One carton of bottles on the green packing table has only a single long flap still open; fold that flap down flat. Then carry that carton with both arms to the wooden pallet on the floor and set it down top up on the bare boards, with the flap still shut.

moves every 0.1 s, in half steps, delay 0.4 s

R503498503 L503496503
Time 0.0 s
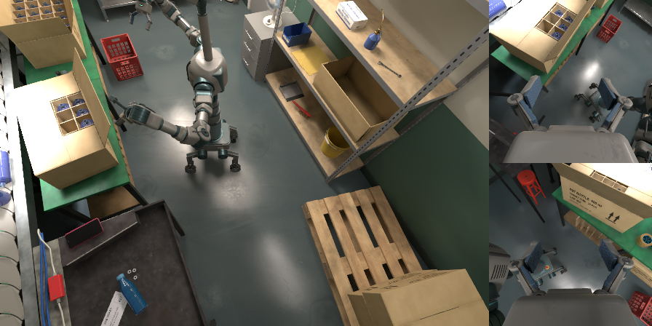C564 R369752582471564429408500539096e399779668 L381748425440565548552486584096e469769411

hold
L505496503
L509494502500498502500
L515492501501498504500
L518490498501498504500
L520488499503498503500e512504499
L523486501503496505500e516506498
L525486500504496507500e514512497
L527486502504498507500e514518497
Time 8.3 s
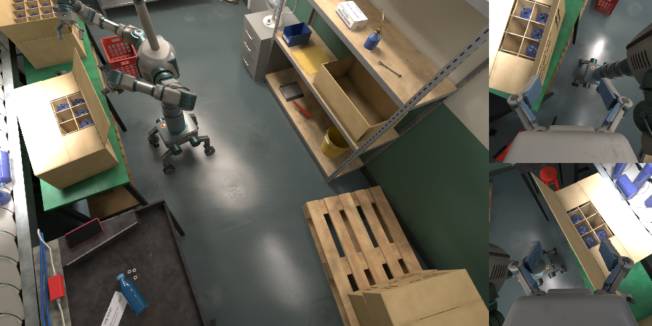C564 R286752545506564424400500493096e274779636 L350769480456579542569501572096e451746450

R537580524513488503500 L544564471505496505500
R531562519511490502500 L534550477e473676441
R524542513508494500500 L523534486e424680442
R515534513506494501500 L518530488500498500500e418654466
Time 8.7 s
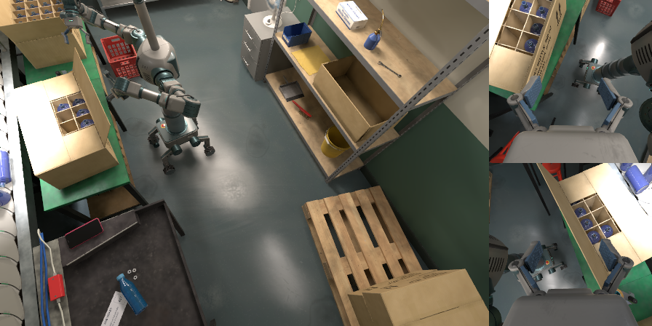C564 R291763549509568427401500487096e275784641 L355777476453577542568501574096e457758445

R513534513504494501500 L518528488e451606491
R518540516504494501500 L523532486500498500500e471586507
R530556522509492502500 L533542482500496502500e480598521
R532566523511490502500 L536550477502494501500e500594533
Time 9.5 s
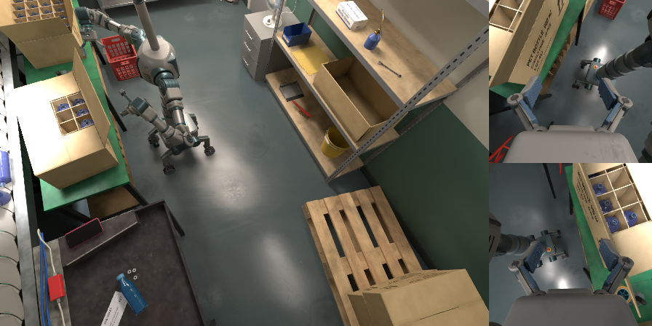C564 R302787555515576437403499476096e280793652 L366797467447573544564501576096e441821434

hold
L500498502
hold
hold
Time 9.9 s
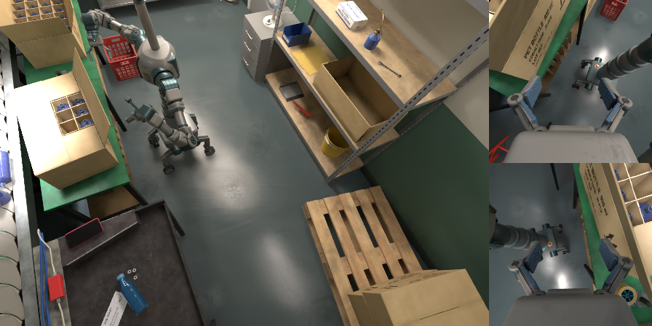C564 R306796558517579441404499472096e282795656 L370803463445571544563500578096e445830439

R501494504 L499496504
L499496506
R503496503
hold
hold
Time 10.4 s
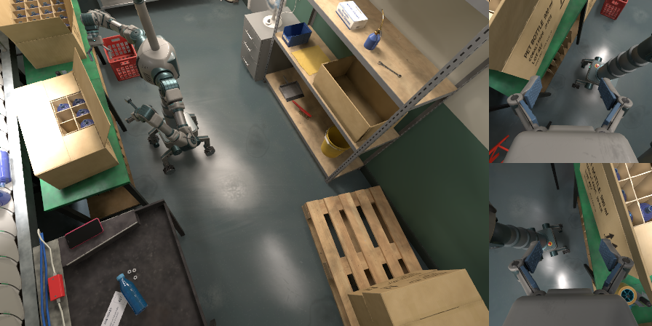C564 R306796558517579441404500472096e282795656 L370803463446572543563500578096e445830439

R500498502 L499498502
R496506499 L482500509503504503500
R488518493 L463502515506510507500
R478530487500500498500 L434504524511516510500
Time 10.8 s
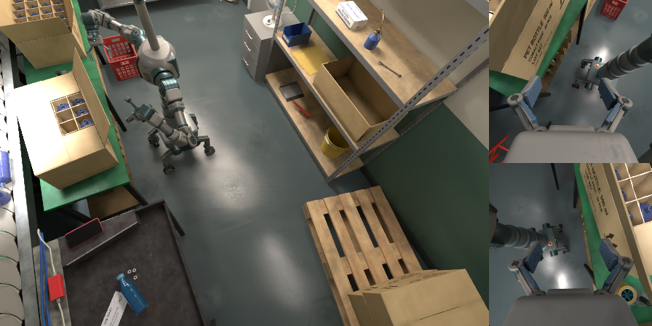C564 R306795558517579441404500472096e282795656 L370803464446572543563500578096e445829438

R469536481 L411504530516520515500
R457524474 L406494519514516515500
R447502468 L412482501509512512500e436480474
R435476460 L417468479e418482475
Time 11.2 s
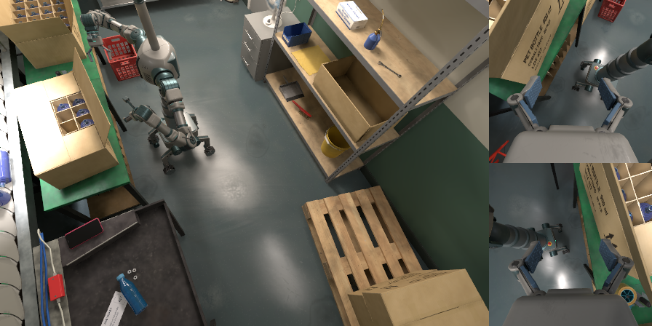C564 R305797557517579441404500472096e282796656 L366804465446570547566500575096e444829438

R425462454 L419460462e406484478
R418468452 L418466452
R414480453e478492442 L417476448
R409492463 L417486446496498499500
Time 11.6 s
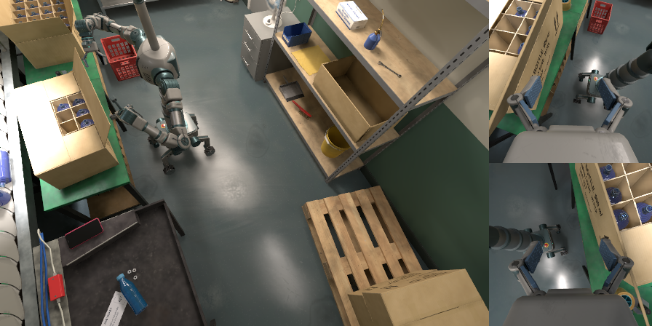C564 R295803551518579441404501472096e280800651 L346803468447560560575499566096e434824432

R403502474 L419496446493496496500
R400514485 L423508445487494491500
R397522492 L427518444483492488500
R401534497 L430530447482490486500
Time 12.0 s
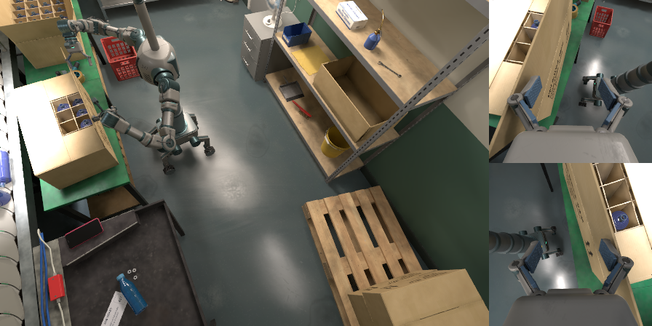C564 R277797541518579441404501471096e274799638 L328797458447559561575499566096e414820429

R405544500 L434544448482490486500
R415556504 L444558454485492487500
R424566508 L455568459487494491500
R435576514 L465578465490494494500
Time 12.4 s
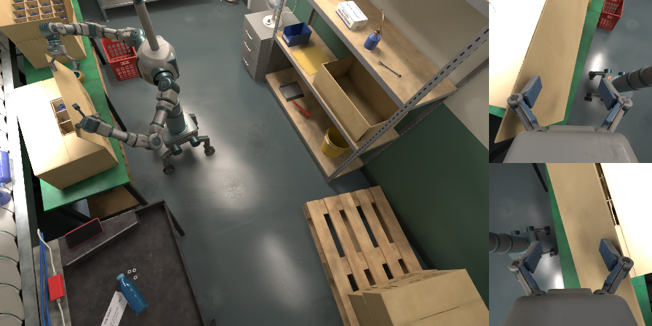C564 R255800536519579441404501471096e272800630 L311800445450567555574499568096e397815429

R447582519 L475582473493496498500
R464580515 L485580481
R480570509500500500500 L491570490
R493550504 L497552495
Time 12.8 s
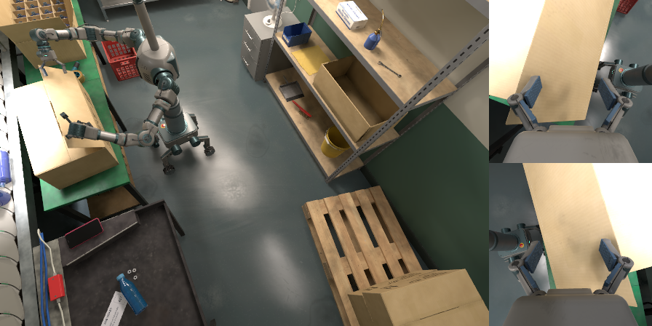C564 R236813536518579441404501471096e271803626 L298812435455577545570499571096e387812432

R499528504 L501530498
R498496509 L507496494
R493472514499500504500 L509472487499500502500
R479462522496496509500 L511464470493504506500
